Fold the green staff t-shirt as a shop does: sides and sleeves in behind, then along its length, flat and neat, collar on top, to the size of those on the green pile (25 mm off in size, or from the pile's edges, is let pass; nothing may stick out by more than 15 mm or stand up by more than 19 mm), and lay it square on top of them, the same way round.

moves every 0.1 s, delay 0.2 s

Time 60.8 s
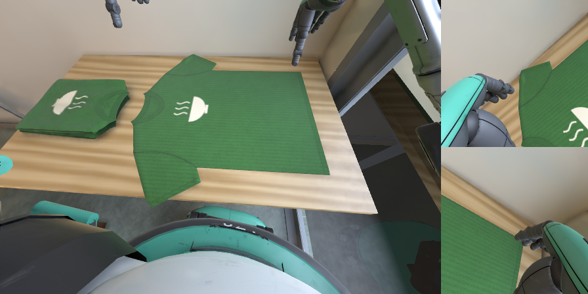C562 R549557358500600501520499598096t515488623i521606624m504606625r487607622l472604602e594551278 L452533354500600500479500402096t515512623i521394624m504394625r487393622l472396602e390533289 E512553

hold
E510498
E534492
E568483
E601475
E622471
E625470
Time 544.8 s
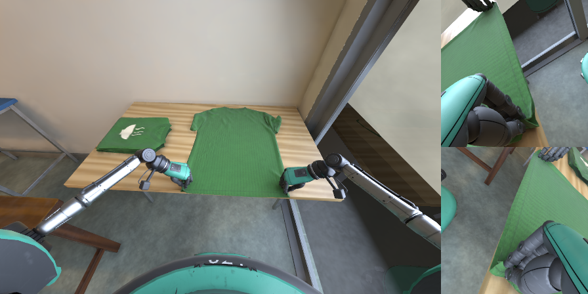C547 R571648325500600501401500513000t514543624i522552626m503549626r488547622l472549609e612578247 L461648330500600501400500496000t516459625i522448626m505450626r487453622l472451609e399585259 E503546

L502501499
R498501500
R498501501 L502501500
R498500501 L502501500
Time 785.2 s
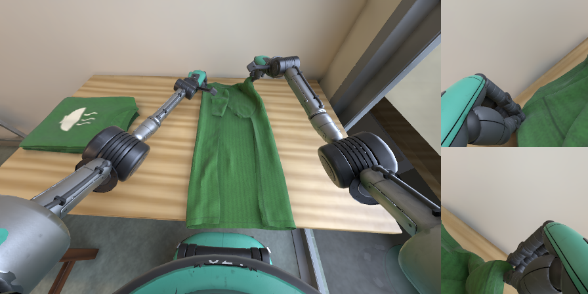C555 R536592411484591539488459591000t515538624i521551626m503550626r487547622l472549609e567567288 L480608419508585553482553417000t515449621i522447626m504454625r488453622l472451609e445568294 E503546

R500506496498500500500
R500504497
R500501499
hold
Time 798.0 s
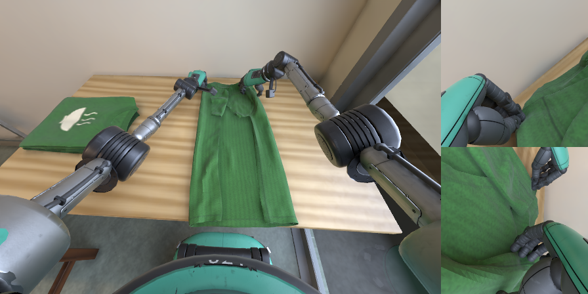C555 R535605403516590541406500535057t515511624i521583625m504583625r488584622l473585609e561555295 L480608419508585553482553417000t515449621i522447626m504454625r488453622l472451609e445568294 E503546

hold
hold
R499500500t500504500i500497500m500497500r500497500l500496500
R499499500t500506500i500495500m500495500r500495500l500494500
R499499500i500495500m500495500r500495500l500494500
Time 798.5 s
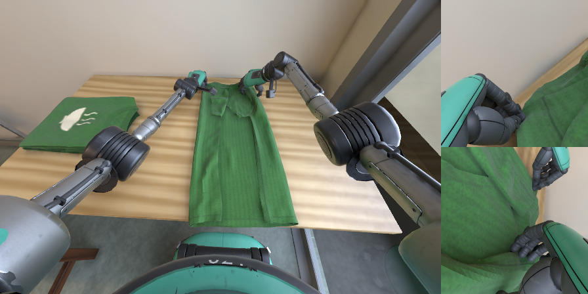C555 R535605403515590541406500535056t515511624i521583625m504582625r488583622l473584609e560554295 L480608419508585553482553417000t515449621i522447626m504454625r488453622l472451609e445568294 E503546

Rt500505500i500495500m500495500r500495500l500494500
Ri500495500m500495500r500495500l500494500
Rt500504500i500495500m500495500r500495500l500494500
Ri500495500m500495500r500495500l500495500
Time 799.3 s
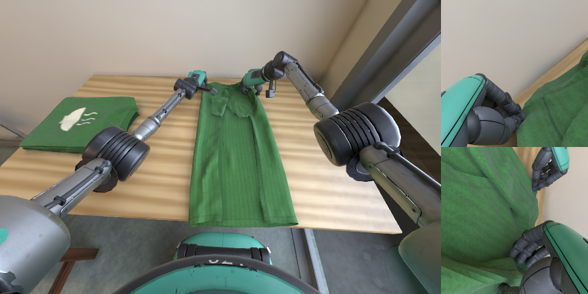C555 R534605403515590541406500535033t515521624i521570625m504569625r488570622l473570609e560554295 L480608419508585553482553417000t515449621i522447626m504454625r488453622l472451609e445568294 E503546

Rt500504500i500496500m500495500r500495500l500495500
Rt500504500i500495500m500495500r500495500l500495500
Rt500504500i500495500m500495500r500495500l500495500
Rt500505500i500495500m500495500r500495500l500495500
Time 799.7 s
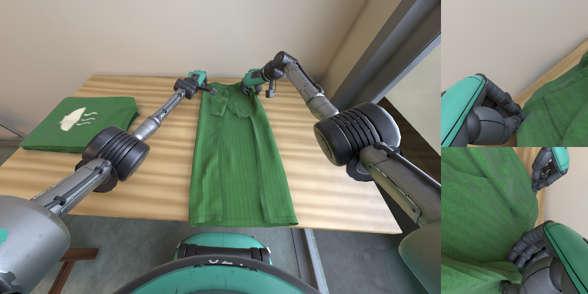C555 R534605403515590541406500535023t515526624i521565625m504563625r488564622l473563609e560554295 L480608419508585553482553417000t515449621i522447626m504454625r488453622l472451609e445568294 E503546

Rt500505500i500495500m500495500r500495500l500495500
Rt500505500i500495500m500495500r500495500l500495500
Rt500505500i500495500m500495500r500495500l500495500
Rt500505500i500494500m500495500r500495500l500495500
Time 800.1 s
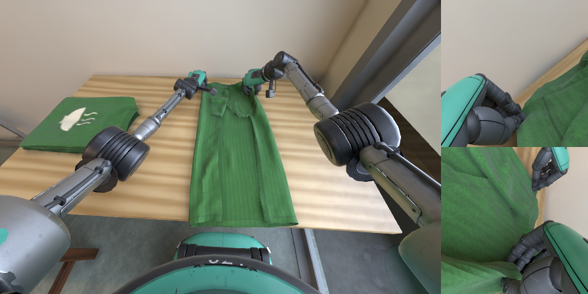C555 R534605403515590541406500535012t515531624i521559626m504557626r488558622l473557609e560554295 L480608419508585553482553417000t515449621i522447626m504454625r488453622l472451609e445568294 E503546

Rt500505500i500494500m500494500r500495500l500495500
Rt500506500i500494500m500494500r500495500l500495500
Rt500506500i500493499m500494500r500495500
Rt500508499i500492498m500495499r500495500
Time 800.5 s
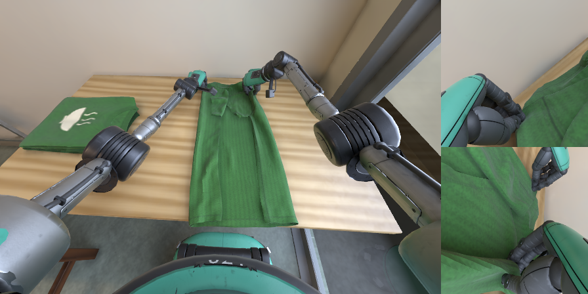C555 R534605403515590541406500535003t515534625i521554626m504551626r488552622l472551609e560554295 L480608419508585553482553417000t515449621i522447626m504454625r488453622l472451609e445568294 E503546

Rt501513496i499491497m500495497
Rt503531488i498483493m501490495
Rt505544477i497476488m502486492
Rt507547473i498473486m502484491
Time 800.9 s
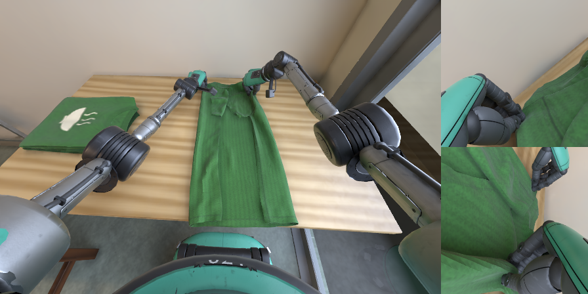C555 R534605403515590541406500535001t515535626i520552626m504550627r488547622l473549609e560554295 L480608419508585553482553417000t515449621i522447626m504454625r488453622l472451609e445568294 E503546

hold
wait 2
R500499501
R500496501
R501492500500501501500
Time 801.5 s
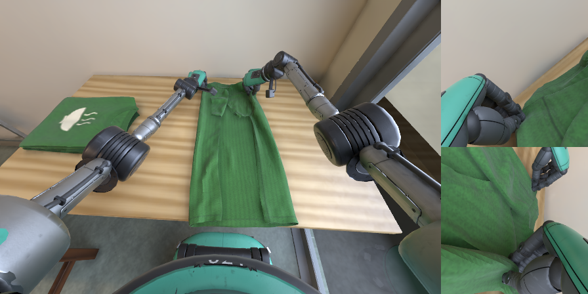C555 R534605403515590541406500535000t515536625i521551626m503551627r488547622l473549609e560554295 L480608419508585553482553417000t515449621i522447626m504454625r488453622l472451609e445568294 E503546

R502489500501501502500
R503488500501501502500
R502486501501501503500
R503484501501501503500
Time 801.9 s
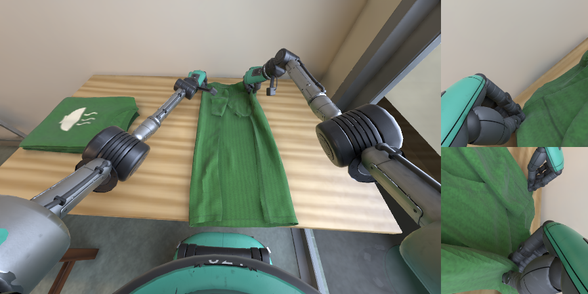C555 R535602403514590542407498536000t515536625i521551626m503551627r488547622l473549609e563556294 L480608419508585553482553417000t515449621i522447626m504454625r488453622l472451609e445568294 E503546

R503483501501501503500
R503482501501501503500
R503481501501501504500
R504480501502501504500
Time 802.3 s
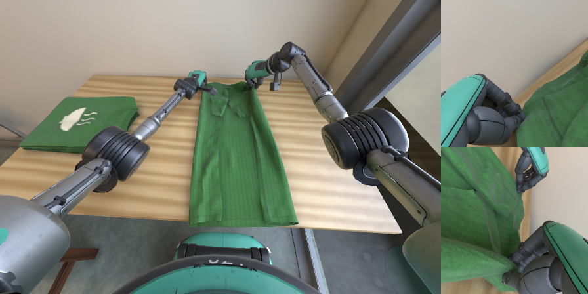C555 R536595403511590543407494537000t515536625i521551626m503551627r488547622l473549609e566556294 L480608419508585553482553417000t515449621i522447626m504454625r488453622l472451609e445568294 E503546

R504480501502502504500e511499498
R504480500501502504500
R504480500501502504500
R503480501502501505500
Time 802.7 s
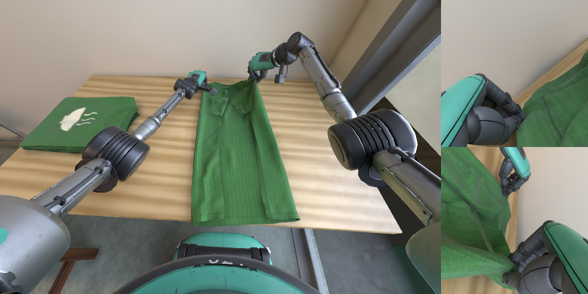C555 R537587403507589545409488539000t515536625i521552626m503551627r488547622l473549609e570556293 L480608419508585553482553417000t515449621i522447626m504454625r488453622l472451609e445568294 E503546

R504481501502501505500
R503481501502502504500
R503482501502502504500
R503482500502502504500
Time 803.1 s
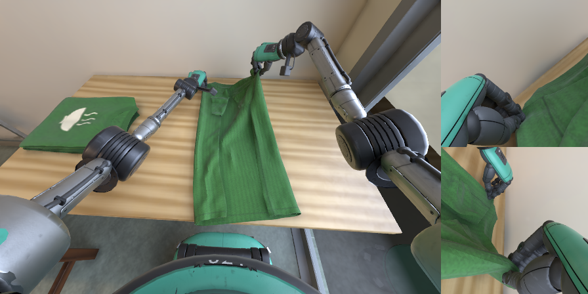C555 R539579403502588547410481540000t515536625i521552626m503551627r488547622l473549609e572556293 L480608419508585553482553417000t515449621i522447626m504454625r488453622l472451609e445568294 E503546

R504484500502501504500
R503485500502501504500
R502486501502501504500
R502487501501502503500
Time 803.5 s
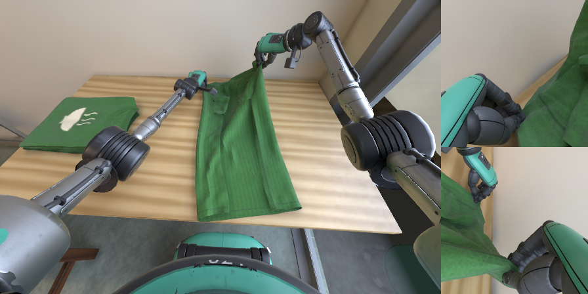C555 R540572403498587549412475541000t515536625i521552626m503551627r488547622l473549609e574556292 L480608419508585553482553417000t515449621i522447626m504454625r488453622l472451609e445568294 E503546

R502489501501502502500
R502490500501501502500
hold
hold
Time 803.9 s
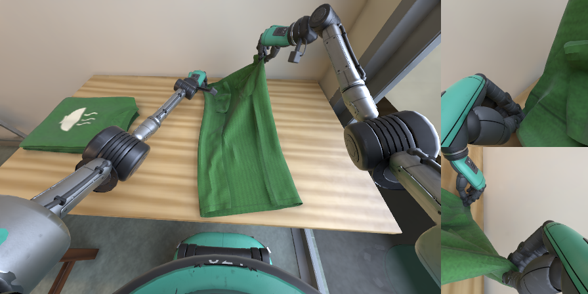C555 R540567404496586551414470542000t515536625i521552626m503551627r488547622l473549609e575555292 L480608419508585553482553417000t515449621i522447626m504454625r488453622l472451609e445568294 E503546

hold
hold
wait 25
R501503500
R501506500500500499500
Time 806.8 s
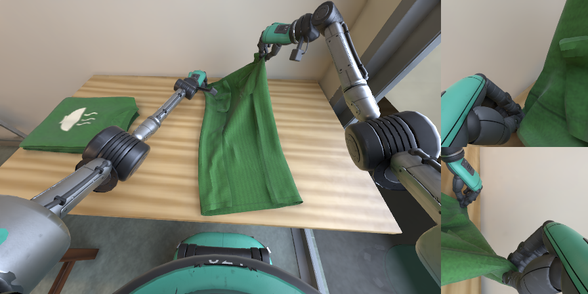C555 R541566404495586551415469542000t515536625i521552626m503551627r488547622l473549609e575555292 L480608419508585553482553417000t515449621i522447626m504454625r488453622l472451609e445568294 E503546

R501510500499500499500
R500511500499499498500
R500513500499499498500
R500513500499499498500
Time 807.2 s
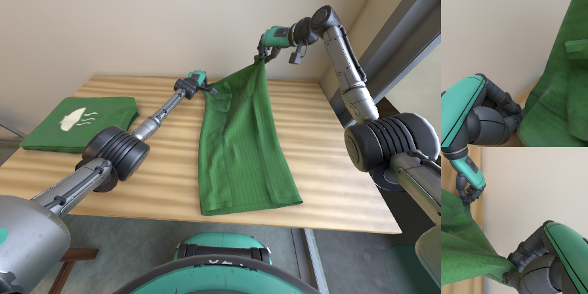C555 R541569403496586551414471542000t515536625i521552626m503551627r488547622l473549609e575556292 L480608419508585553482553417000t515449621i522447626m504454625r488453622l472451609e445568294 E503546

R501514499499499498500
R501514498499499497500
R500516498498499497500
R500516498498499497500
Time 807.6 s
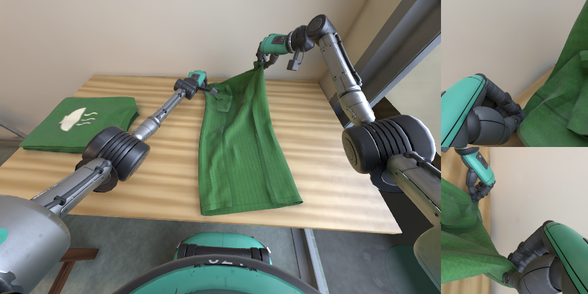C555 R541575403498587550413474541000t515536625i521552626m503551627r488547622l473549609e575558291 L480608419508585553482553417000t515449621i522447626m504454625r488453622l472451609e445568294 E503546

R499516498498499497500
R500516497499499497500
R499516496499499497500
R499516494498499497500
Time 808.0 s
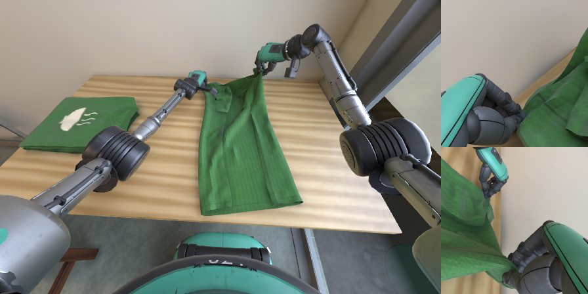C555 R541582402501588548411479540000t515536625i521552626m503551627r488547622l473549609e574559291 L480608419508585553482553417000t515449621i522447626m504454625r488453622l472451609e445568294 E503546

R498515492498499496500
R498515490498499496500
R498514489498499496500
R498514489498498497500
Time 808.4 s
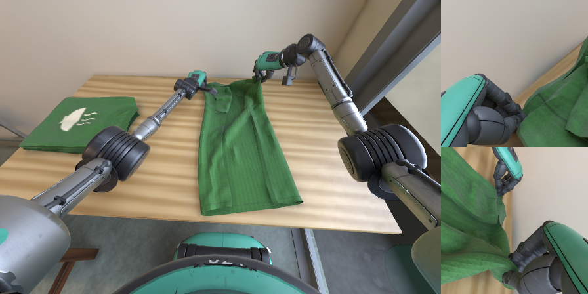C555 R541588399505589546409485540000t515536625i521552626m503551627r488547622l473549609e575563289 L480608419508585553482553417000t515449621i522447626m504454625r488453622l472451609e445568294 E503546

R498513489499498497500
R498513489499499497500
R497511489498499497500
R497510489498498497500
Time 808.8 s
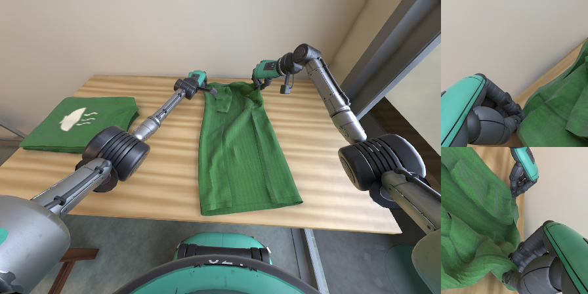C555 R540594394508589544408489538000t515536625i521552626m503551627r488547622l473549609e577567286 L480608419508585553482553417000t515449621i522447626m504454625r488453622l472451609e445568294 E503546

R497509490499498497500
R498508490499499498500
R498507490499499498500
R498507491499499498500
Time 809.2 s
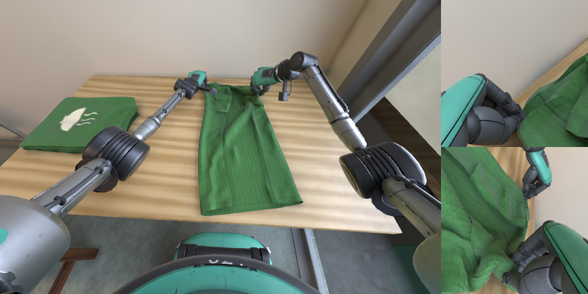C555 R539597390510590543407494536000t516536625i521552626m503551627r488547622l473549609e579570284 L480608419508585553482553417000t515449621i522447626m504454625r488453622l472451609e445568294 E503546

R498506492499499498500
R498504493
R499503496
R500501499
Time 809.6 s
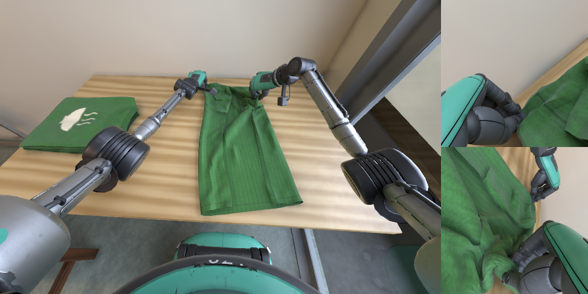C555 R539600386512590542406496535000t516536625i521552626m503551627r488547622l473549609e580572282 L480608419508585553482553417000t515449621i522447626m504454625r488453622l472451609e445568294 E503546

hold
hold
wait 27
R502499502
R503499505
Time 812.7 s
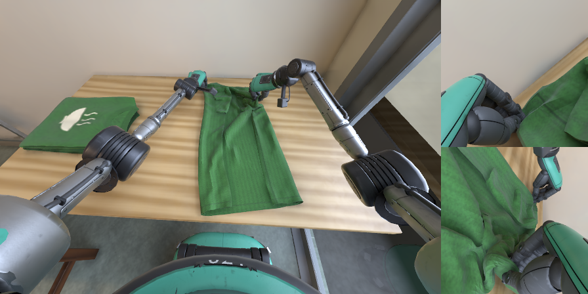C555 R539600386512590542406496535000t516536625i521552626m503551627r488547622l473549609e580572281 L480608419508585553482553417000t515449621i522447626m504454625r488453622l472451609e445568294 E503546

R505498507
R505498508
R506499509
R506499510
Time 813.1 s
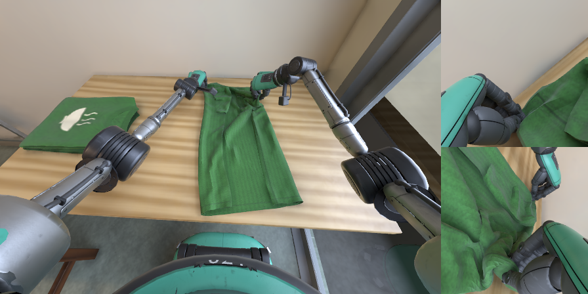C555 R540599388512590542406496535000t516536625i521552626m503551627r488547622l473549609e580570283 L480608419508585553482553417000t515449621i522447626m504454625r488453622l472451609e445568294 E503546

R506499511
R506499511
R506500512
R506501512
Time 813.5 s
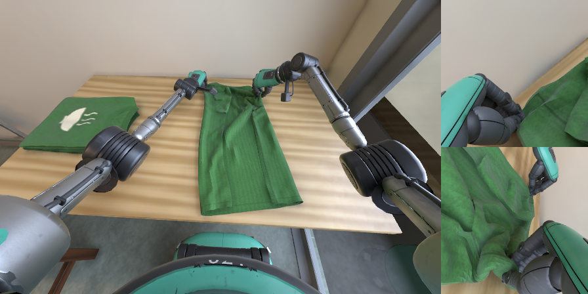C555 R543599392512590542406496535000t516536625i521552626m503551627r488547622l473549609e577567286 L480608419508585553482553417000t515449621i522447626m504454625r488453622l472451609e445568294 E503546

R505501513
R506501513
R505502512501500499500
R504503511
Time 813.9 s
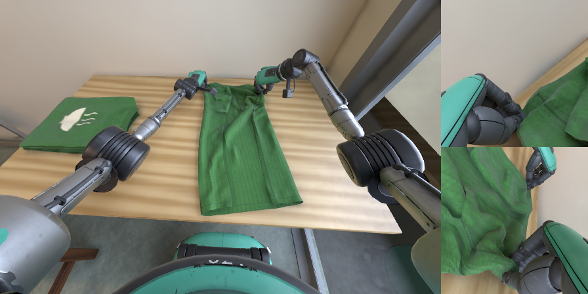C555 R545599397512590542406496535000t516536625i521552626m503551627r488547622l473549609e574562289 L480608419508585553482553417000t515449621i522447626m504454625r488453622l472451609e445568294 E503546

R503504510
R503503509501500500500
R503503508
R501503507
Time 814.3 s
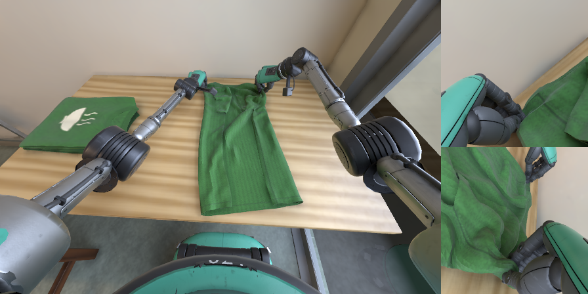C555 R547601402513589543406496535000t516536625i521552626m503551627r488547622l473549609e570558292 L480608419508585553482553417000t515449621i522447626m504454625r488453622l472451609e445568294 E503546

hold
R500501501
hold
hold
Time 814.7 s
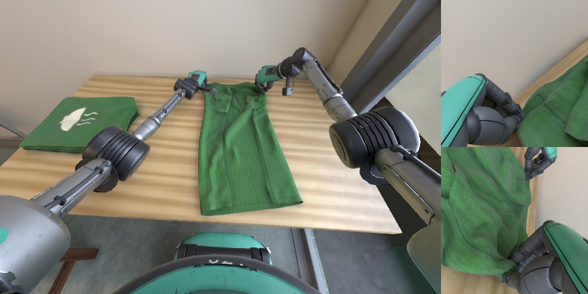C555 R547601403513589543406496535000t516536625i521552626m503551627r488547622l473549609e568555294 L480608419508585553482553417000t515449621i522447626m504454625r488453622l472451609e445568294 E503546

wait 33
Rt505544475i497475487m502485491r500501500l500501500
Rt503527488i499489495m501497496r499509501l498508502
Rt500498498i500512500m500516499r499519501l497520502
Rt499480499i499523499m500527500r499528500l500524500
Rt499474500i499524499m501523499r501519499l501520499
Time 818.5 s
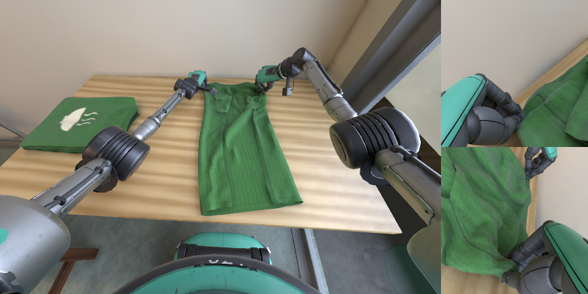C555 R547601403513589543406496535000t516538625i522553626m504553627r487552622l471554610e568555294 L480608419508585553482553417000t515449621i522447626m504454625r488453622l472451609e445568294 E503546

Ri499518499
Rt500492500i500507500m500504499r501506499l501507499
Rt500499500i500501500
hold
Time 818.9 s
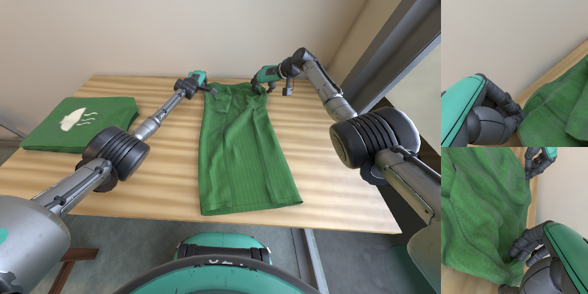C555 R547602403513589543406496535048t515515624i521578625m504578625r488574622l472577610e568555294 L480608419508585553482553417000t515449621i522447626m504454625r488453622l472451609e445568294 E503546

Rt500501500m500499500
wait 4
R500499501
R500497501 L499499500499500500500
R500494500 L499497500
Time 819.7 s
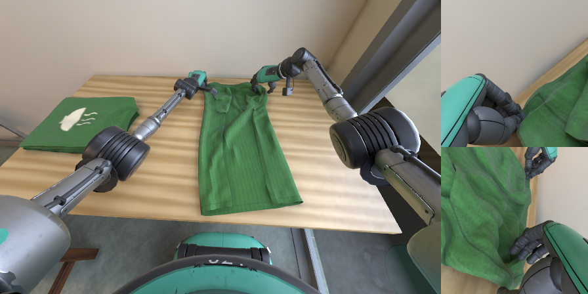C555 R547601403513589543406496535047t515515624i521578625m504577626r488579621l473580609e568555294 L480608419508585553482553417000t515449621i522447626m504454625r488453622l472451609e445568294 E503546

R500493499 L499494500499500499500
R500492499 L499492499499501499500
R500490499499501500500 L498490499498501499500
R501489499 L498489498
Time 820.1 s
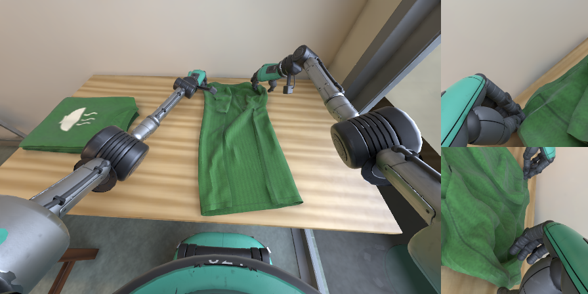C555 R547599403513589543406496535047t515515624i521578625m504577626r488579621l473580609e569555293 L480607418508585551482552417000t514449621i522447626m504454625r488453622l472451609e443568294 E503546

R501489499499501500500 L499489498498500500500
R501490499499501501500 L499490497497501500500
R501489499499502501500 L499488497497501499500e490495502
R501489498498502501500 L498488496497501499500t501501501i499507498m500498499r500496500l500496500e489496502
